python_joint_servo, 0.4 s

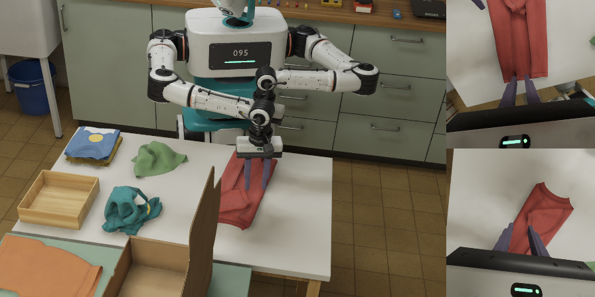R joints 95 8 -95 73 97 -87 69, 504 0 62, 0 0 -100, -8 -100 0, 40. L joints 92 24 -89 122 93 -90 73, 317 48 62, 0 0 -100, -42 -91 0, 21. Torso joints 282. Base. Camera 1820 -330 1184, -79 14 -59, 14 99 3
right.servo_j([1.664, 0.133, -1.665, 1.269, 1.686, -1.523, 1.206])
right.gripper.move(0.040)
left.servo_j([1.605, 0.418, -1.552, 2.131, 1.618, -1.579, 1.279])
left.gripper.move(0.021)
torso.move(0.282)
base.move(0.000, 0.000, 0.000)

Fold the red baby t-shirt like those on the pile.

right.servo_j([1.701, 0.294, -1.671, 1.511, 1.691, -1.499, 1.151])
right.gripper.move(0.037)
left.servo_j([1.604, 0.476, -1.533, 2.143, 1.628, -1.581, 1.096])
left.gripper.move(0.024)
